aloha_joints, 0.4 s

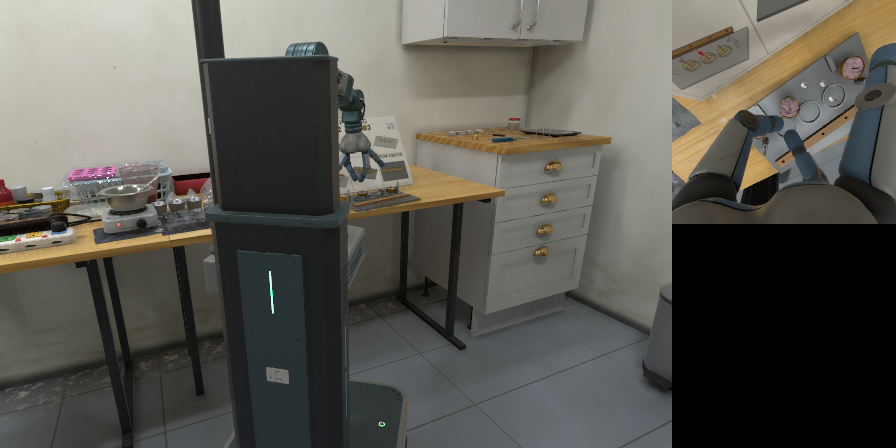R joints -37 49 16 104 4 54 109, 581 -1 84, 10 -7 -99, -57 -82 0, 8, tips 0 -14 157, 124 0 138, 0 13 157, -124 0 138. Torso joints 450. Base. Camera -870 -289 391, 92 24 -31, 24 -97 -2
[-0.651, 0.863, 0.278, 1.809, 0.076, 0.945, 1.907, 0.05, 0.000, -0.014, 0.157, 0.124, 0.000, 0.138, 0.000, 0.013, 0.157, -0.124, 0.000, 0.138, 0.450, 0.000, 0.000, 0.000]

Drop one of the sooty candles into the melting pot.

[-0.649, 0.863, 0.296, 1.814, 0.075, 0.921, 1.907, 0.05, 0.000, -0.014, 0.158, 0.123, 0.000, 0.138, 0.000, 0.014, 0.157, -0.123, 0.000, 0.138, 0.450, 0.000, 0.000, 0.000]
